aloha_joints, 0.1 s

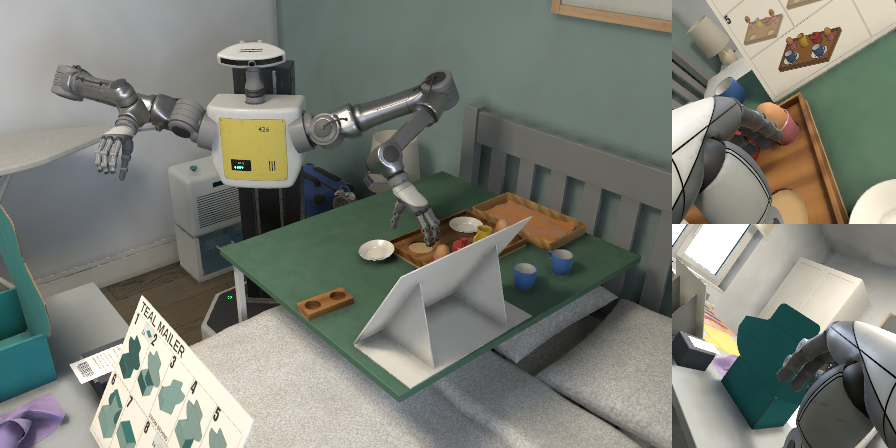R joints 144 109 -117 144 -128 61 -102, 497 -303 262, 58 -1 -81, 81 -2 58, 69, tips 12 8 134, 25 94 136, 7 93 135, -11 94 131. L joints 32 114 -48 141 56 -73 111, 451 516 73, -1 0 -100, -61 -80 0, 104, tips 8 16 130, 25 -118 132, 7 -118 133, -11 -119 128. Torso joints 552. Base. Camera 2108 470 978, -88 -9 -47, -10 100 -1
[0.558, 1.994, -0.831, 2.468, 0.971, -1.269, 1.938, 1.00, 0.008, 0.016, 0.130, 0.025, -0.118, 0.132, 0.007, -0.118, 0.133, -0.011, -0.119, 0.128, 2.515, 1.895, -2.047, 2.508, -2.230, 1.063, -1.782, 0.67, 0.012, 0.008, 0.134, 0.025, 0.094, 0.136, 0.007, 0.093, 0.135, -0.011, 0.094, 0.131, 0.552, 0.000, 0.000, 0.000]

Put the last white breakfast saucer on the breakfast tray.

[0.549, 2.039, -0.851, 2.473, 0.937, -1.122, 1.829, 1.00, 0.008, 0.016, 0.130, 0.025, -0.119, 0.132, 0.006, -0.118, 0.132, -0.011, -0.119, 0.128, 2.515, 1.895, -2.047, 2.508, -2.230, 1.063, -1.783, 0.67, 0.012, 0.009, 0.134, 0.025, 0.094, 0.136, 0.007, 0.094, 0.136, -0.011, 0.094, 0.131, 0.552, 0.000, 0.000, 0.000]
